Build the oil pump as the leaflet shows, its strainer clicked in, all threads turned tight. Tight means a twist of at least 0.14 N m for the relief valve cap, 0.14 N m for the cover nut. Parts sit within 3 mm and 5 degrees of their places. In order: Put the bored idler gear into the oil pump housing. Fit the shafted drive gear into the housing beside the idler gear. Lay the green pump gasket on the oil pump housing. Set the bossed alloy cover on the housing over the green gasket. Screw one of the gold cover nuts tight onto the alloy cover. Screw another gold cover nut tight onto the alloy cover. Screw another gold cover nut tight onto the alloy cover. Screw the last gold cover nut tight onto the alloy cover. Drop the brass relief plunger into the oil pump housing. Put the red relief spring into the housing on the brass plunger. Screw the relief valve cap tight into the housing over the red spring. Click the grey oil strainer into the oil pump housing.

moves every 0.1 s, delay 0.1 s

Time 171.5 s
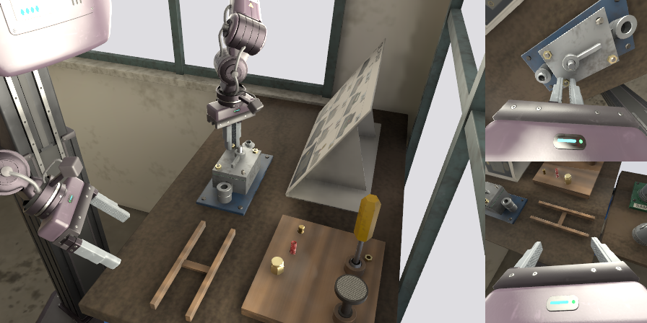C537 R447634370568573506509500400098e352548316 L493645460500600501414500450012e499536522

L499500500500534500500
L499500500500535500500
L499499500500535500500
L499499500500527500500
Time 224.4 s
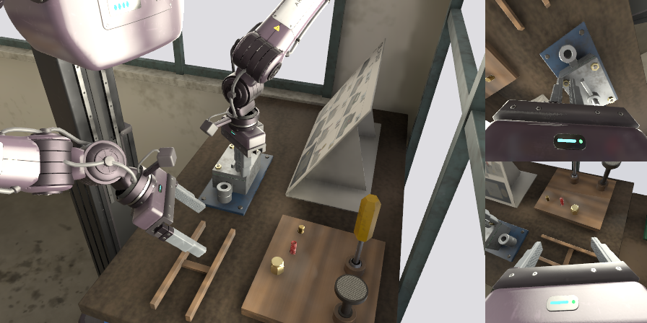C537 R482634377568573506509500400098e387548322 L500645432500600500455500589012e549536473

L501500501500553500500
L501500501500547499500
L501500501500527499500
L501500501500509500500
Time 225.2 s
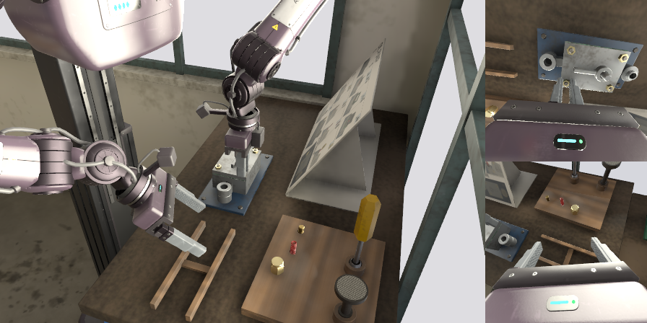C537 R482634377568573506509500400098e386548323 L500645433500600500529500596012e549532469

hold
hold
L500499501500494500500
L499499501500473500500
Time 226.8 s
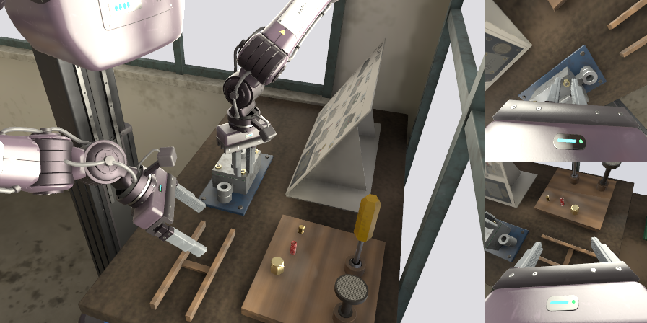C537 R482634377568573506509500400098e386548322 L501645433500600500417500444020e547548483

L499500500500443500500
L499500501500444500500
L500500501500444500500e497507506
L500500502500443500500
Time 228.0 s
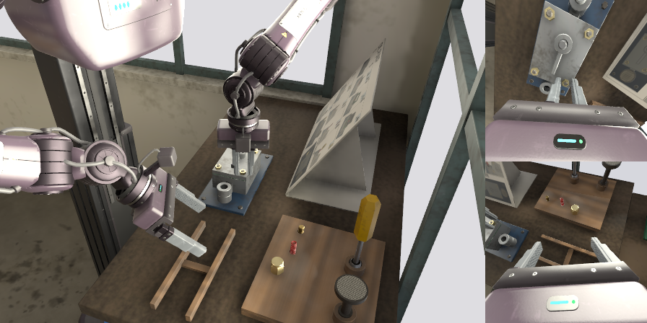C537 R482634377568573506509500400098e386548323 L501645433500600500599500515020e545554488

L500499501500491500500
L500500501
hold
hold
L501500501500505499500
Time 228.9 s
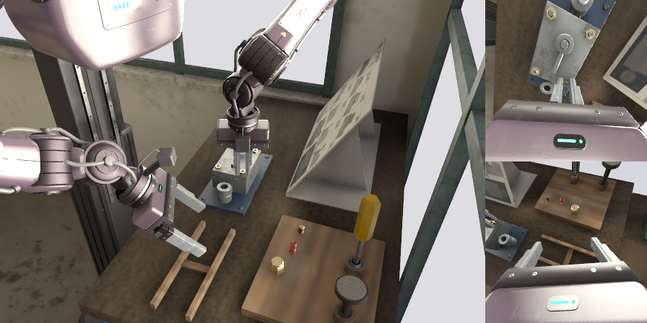C537 R482634377568573506509500400098e387548322 L500645433500600500598500478012e546551486

L501500501500553500500e504490493
L501500501500553500500
L501500501500554499500
L501500501499554499500e503489492
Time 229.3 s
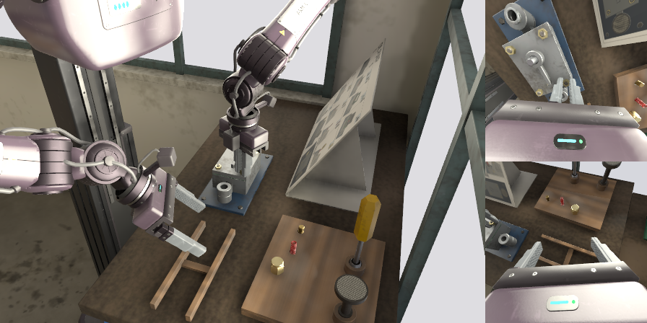C537 R482634377568573506509500400098e387548323 L500645433500600500560500420012e547548484

L501500501499553500500
L501500501500553500500
L501500501500553499500
L501500501500553499500e502488488
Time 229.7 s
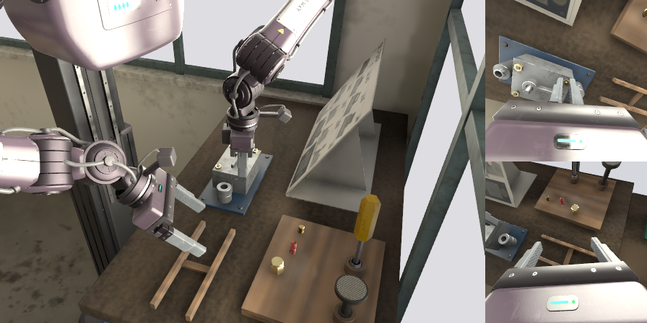C537 R482634377568573506509500400098e386548322 L500645433499600500483500402012e548544480

L501500501500553499500
L501500501499553500500
L501500501499553500500e501487491
L501500501500553499500
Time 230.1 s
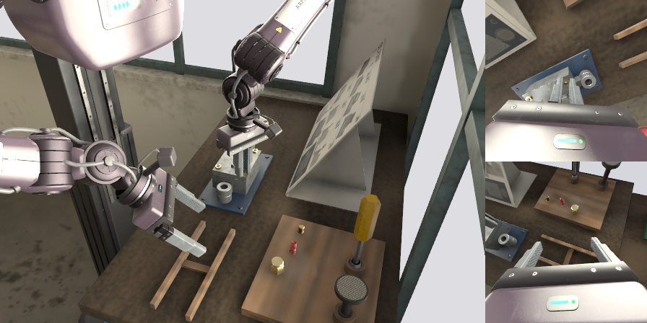C537 R482634377568573506509500400098e387548322 L500645433499600500417500445012e549539476

L501500501500552499500e501494494
L501500501500552500500e500499499
L501500501499553500500e500501503
L501500501499552500500e500500502
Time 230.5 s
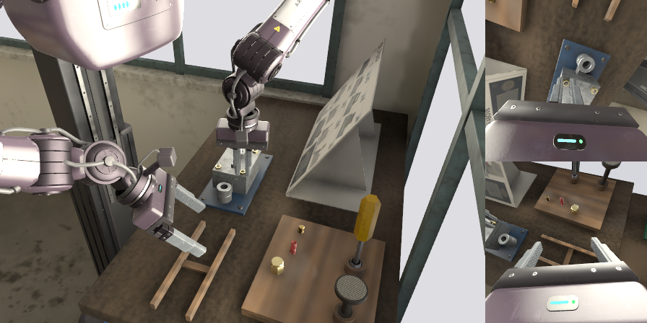C537 R482634377568573506509500400098e386548322 L500645433500600500402500522012e549536473

L501500501500544499500
L501500501500537499500e501499499
L501500501500535500500e501502504
L501500501500534500500
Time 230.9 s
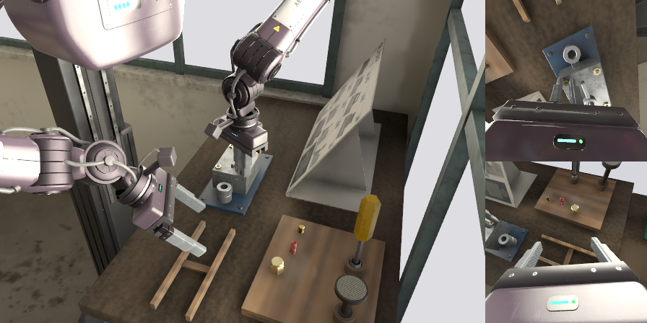C537 R482634377568573506509500400098e387548322 L500645433500600500439500579012e549536473

L501500501500534500500
L501500501500531499500
L501500501499519499500
L501500501500508500500
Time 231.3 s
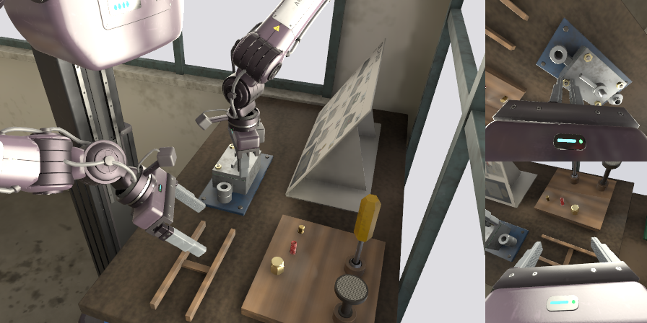C537 R482634377568573506509500400098e387548322 L500645433500600500483500599013e549534471

hold
hold
L500500501500501499512
hold
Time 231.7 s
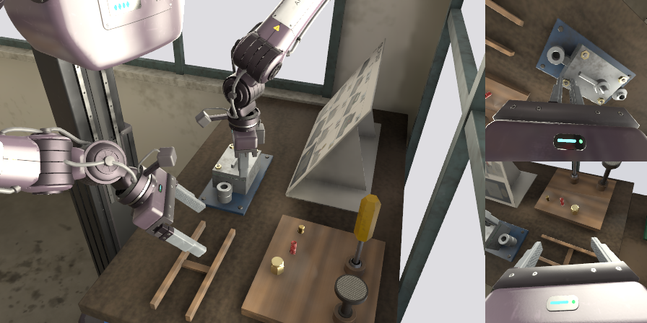C537 R482634377568573506509500400098e387548322 L500645433499600500489500599013e549534471

hold
hold
hold
hold
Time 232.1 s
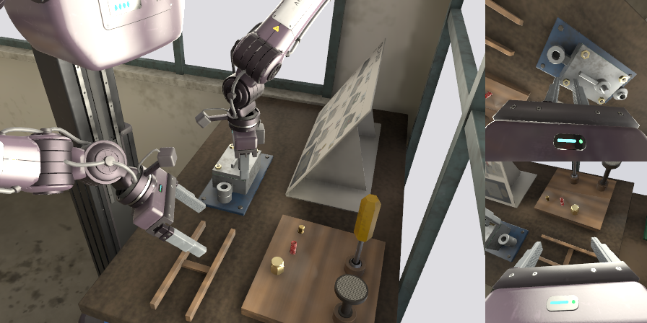C537 R482634377568573506509500400098e386548322 L501645432500600500490500599025e549534471

L499491502
L500482501499499500500
L502477499499495500500
L504476496500489500500
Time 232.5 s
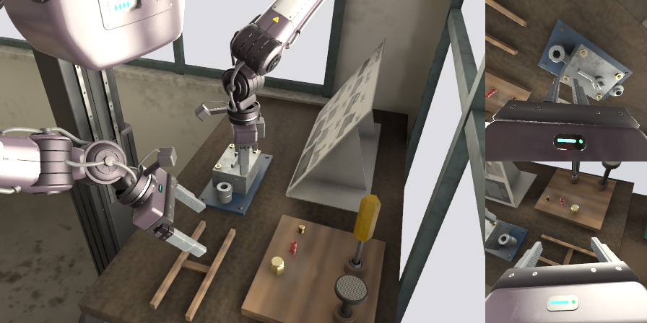C537 R482634377568573506509500400098e386548323 L501640432500600500488500599025e549532472

L507487492501481500500
L510499489500473500500
L512504488500470500500
L512504488500469500500
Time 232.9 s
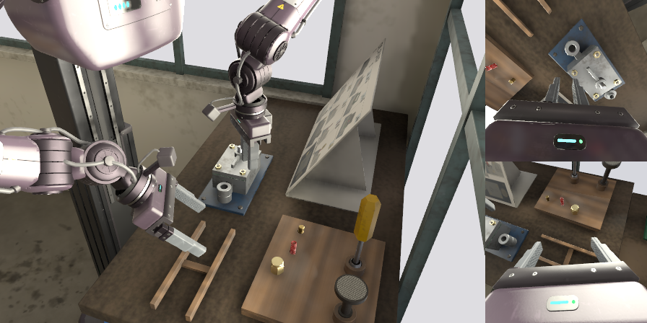C537 R482634377568573506509500400098e386548323 L505636428500600500456500590025e550529473

L512504487499469500500
L512504488499469500500
L512504487499470500500e500506500
L512504487497470501500e499505502
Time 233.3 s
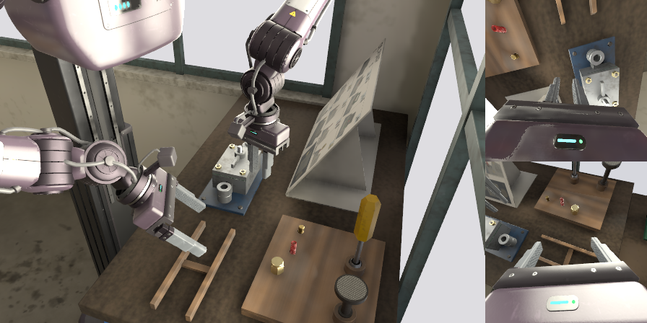C537 R482634377568573506509500400098e386548323 L510638422500600500420500559025e550533474

L512504486494470501500
L512504486491471501500
L511503486488472501500
L512503486485473501500
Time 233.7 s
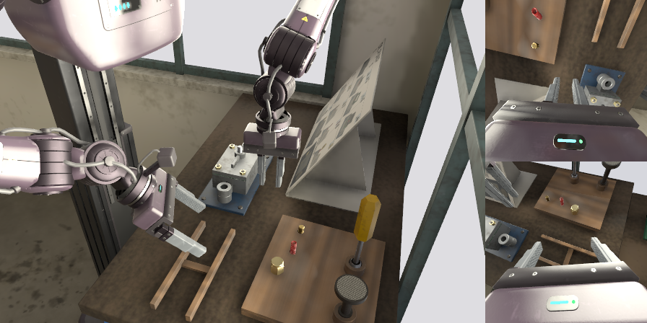C537 R482634377568573506509500400098e386548322 L516640415500599489402502517025e550536478

L512503485482475500500
L513502483480477499500
L516502480478479497500
L517503479477482495500
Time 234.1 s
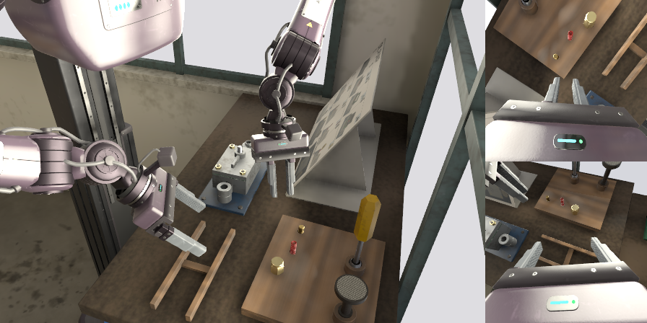C537 R482634377568573506509500400098e386548323 L522642408510593464402502479025e548541491

L517505480478486494500e493515514
L517507482480489494500e495514503
L512509487488494495500e497513496
L505511493495498497500
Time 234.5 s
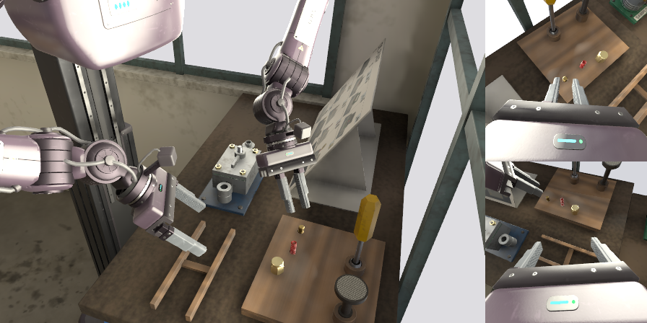C537 R482634377568573506509500400098e387548323 L530645400526577442409500458025e546547497

L500507496
hold
hold
hold
L500504499
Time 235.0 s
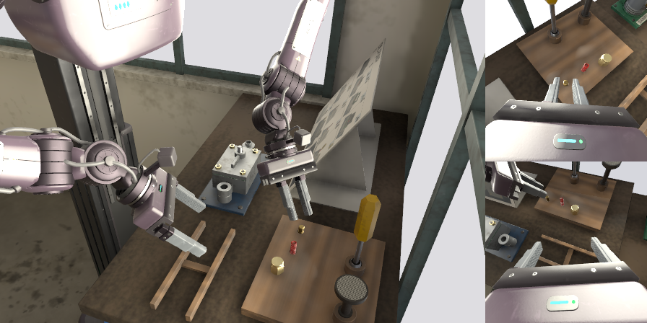C537 R482634377568573506509500400098e386548322 L531647398528575440409500457025e545550496

L501509497
L501511496
L501510496
L501508497
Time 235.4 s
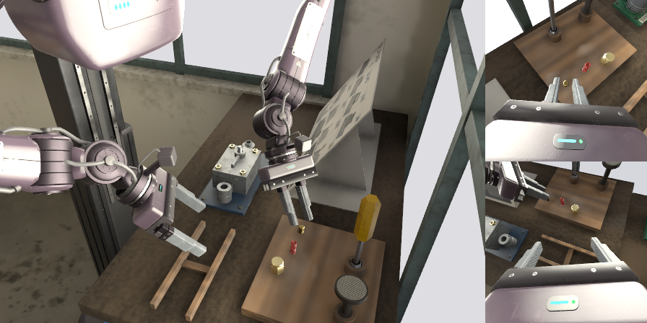C537 R482634377568573506509500400098e386548323 L531650396528575440409500458025e545552493

L500506498
L500503500
hold
hold
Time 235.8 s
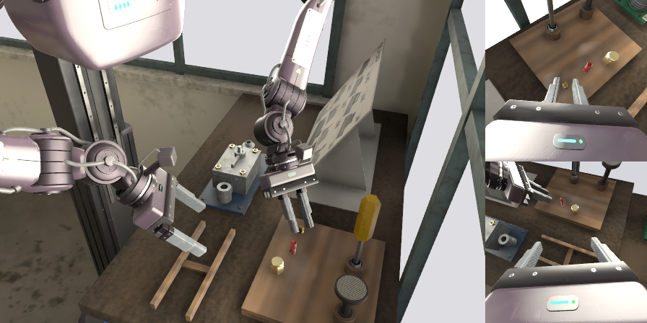C537 R482634377568573506509500400098e386548322 L532653395528575440409500458025e544554491

L500499501500500500475
hold
hold
hold
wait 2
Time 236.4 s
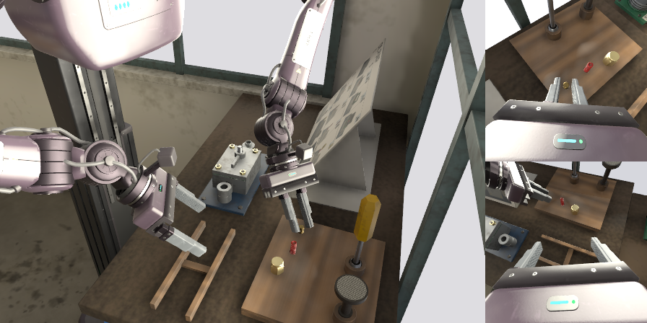C537 R482634377568573506509500400098e386548322 L532653395528575440409500458015e544554492

L499500501
hold
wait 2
L499492501
L499483501
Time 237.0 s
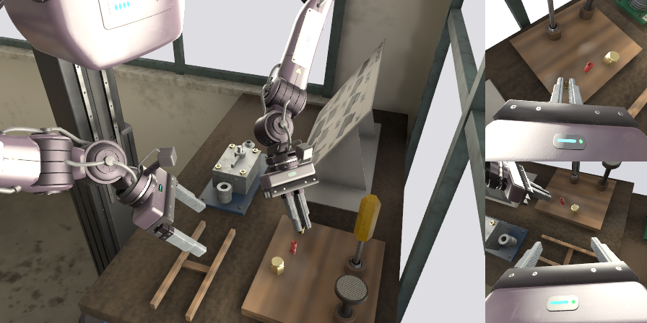C537 R482634377568573506509500400098e386548323 L532653395528575440409500458010e544554492

L499474503
L495471509500501500500
L489473522500502500500
L482477535500504500500
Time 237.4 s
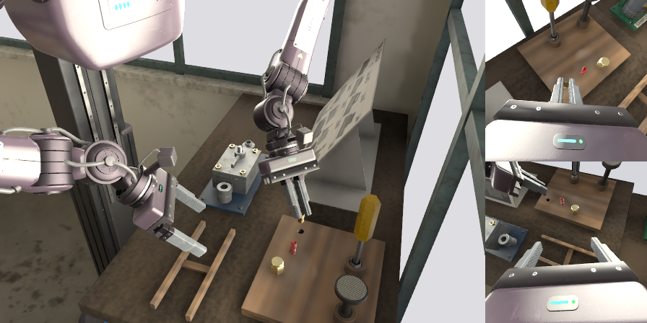C537 R482634377568573506509500400098e386548322 L531643397528575440409500458010e545549497

L478480543500504500500e488488546
L477483545500504500500e479493553
L477486546499505500500e473492554
L478489546499505500500e469487552
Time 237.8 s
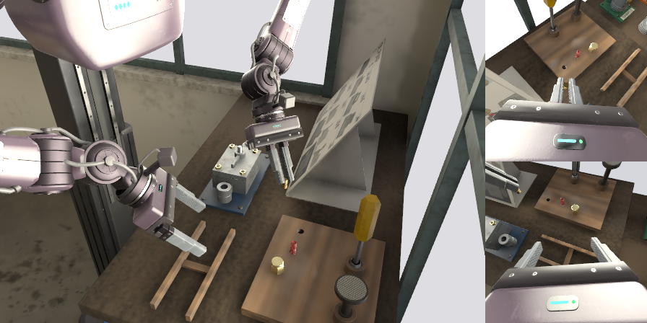C537 R482634377568573506509500400098e386548323 L522634414524576439407500464010e540544517

L479493547500505500500e465483549
L480496548500506500500
L481499548500507500500
L481501548500507500500
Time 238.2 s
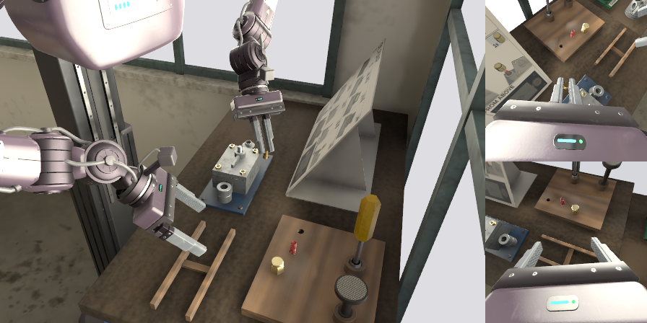C537 R482634377568573506509500400098e387548322 L513631435519575437404500471010e524536539

L483505549500507500500
L487509547500508500500e479472512
L491513539500507500500e491482505
L495516528500506500500e501495499
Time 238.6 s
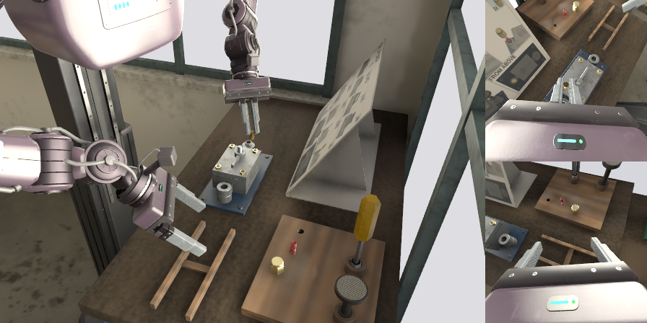C537 R482634377568573506509500400098e387548322 L506633457512575435402500483010e512522548

L498516515
L499515505
L499509501
L499502500
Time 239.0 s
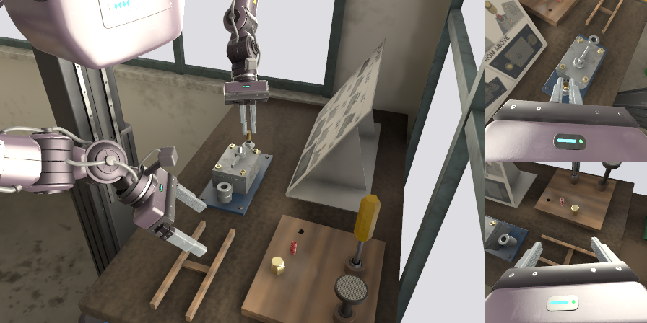C537 R482634377568573506509500400098e387548322 L504640465508575434401500488010e514523547

hold
hold
hold
hold
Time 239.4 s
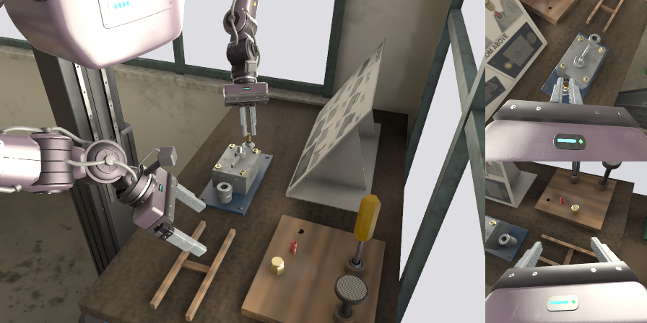C537 R482634377568573506509500400098e387548322 L504640465508575435401500488010e514524547

hold
L499499499
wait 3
L499501500
L499503501
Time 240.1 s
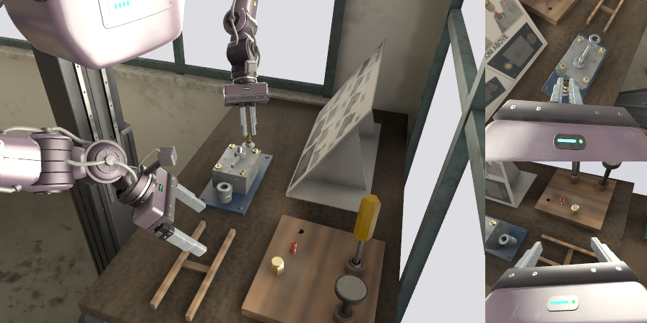C537 R482634377568573506509500400098e387548322 L504640464508575435401500488010e514524547

L498504501
L498503500
L499504500
L499504500
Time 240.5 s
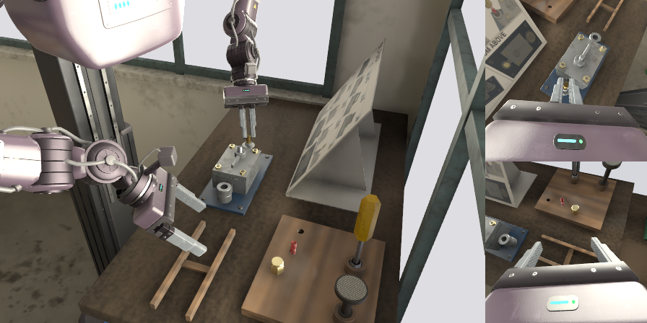C537 R482634377568573506509500400098e387548322 L504642464508575435401500488010e515526546

L499504501
L499504501
L499503500
hold
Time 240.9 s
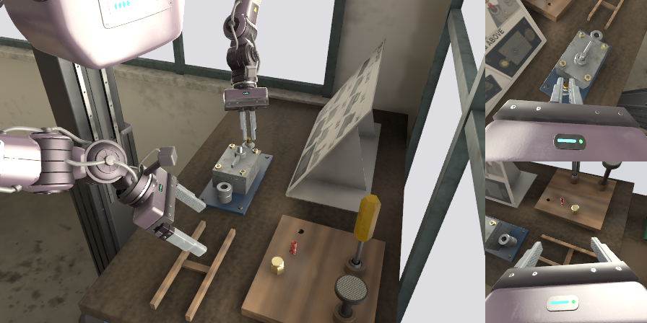C537 R482634377568573506509500400098e387548322 L504644464508575435401500488010e516527545

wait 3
L499500501500500500514
hold
hold
L499500500
hold
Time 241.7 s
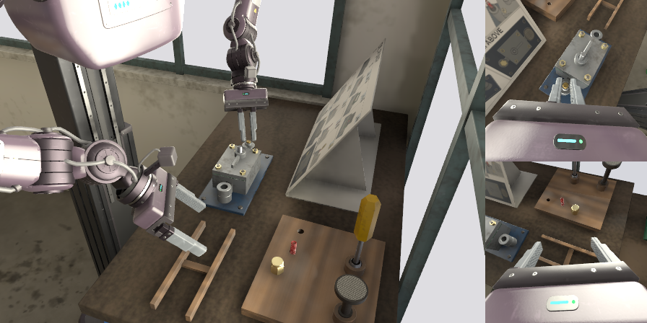C537 R482634377568573506509500400098e387548322 L504644464508575435401500488023e516528545

hold
hold
hold
L498491504
L498482506
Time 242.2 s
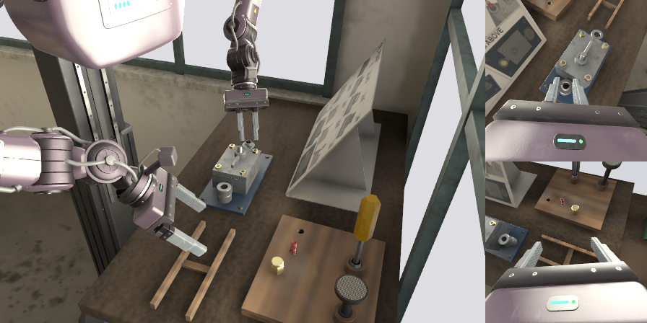C537 R482634377568573506509500400098e387548322 L504644464508575435401500488024e517528545

L500478499
L503478488
L507487470500499500500
L511497455500498500500
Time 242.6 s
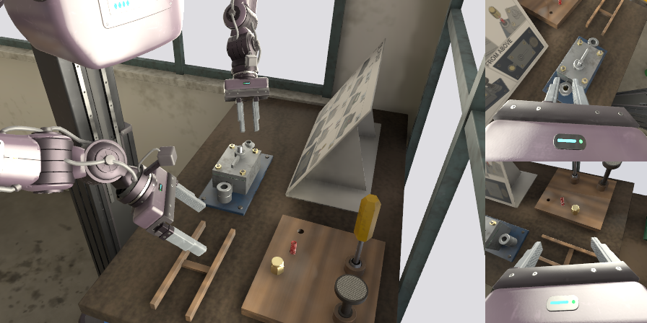C537 R482634377568573506509500400098e387548322 L505636463508575435401500488024e512520548

L513502449500498500500
L513503449500498500500
L511502449500498500500
L511501450500498500500
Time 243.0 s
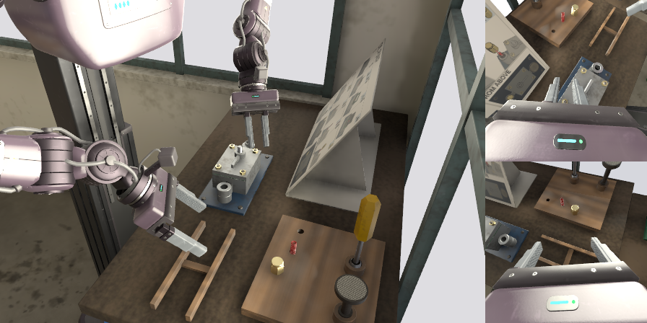C537 R482634377568573506509500400098e387548322 L512636439510575435401500484024e524537539

L511501450500498499500
L512502450500498499500
L512502450500498500500e523524459
L512502449500498500500
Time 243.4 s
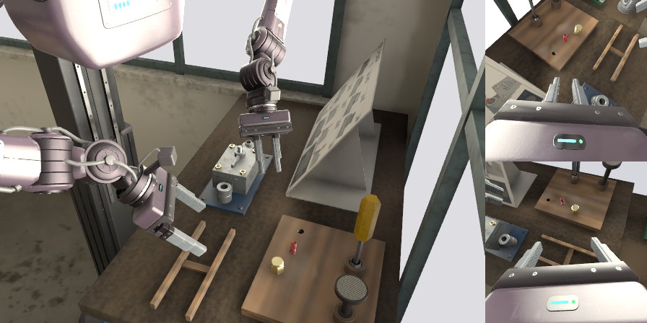C537 R482634377568573506509500400098e387548322 L516637419512575435402500482024e532547528

L511502450
L511502451500498500500
L510504455
L508507462500499500500
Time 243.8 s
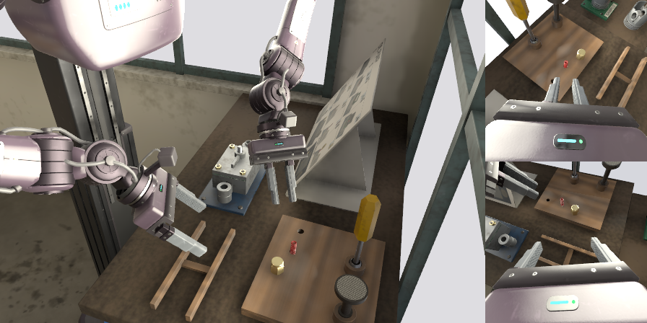C537 R482634377568573506509500400098e386548322 L523639393514575436402500479024e540558504

L506510476
L503511490
L500507498
hold
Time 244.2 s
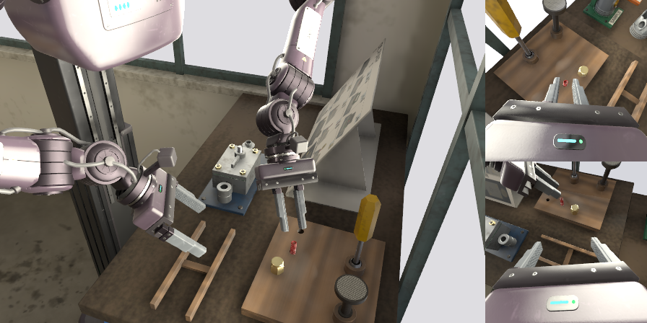C537 R482634377568573506509500400098e386548323 L525643384514576436402500478024e540561497

hold
hold
hold
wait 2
L500499502
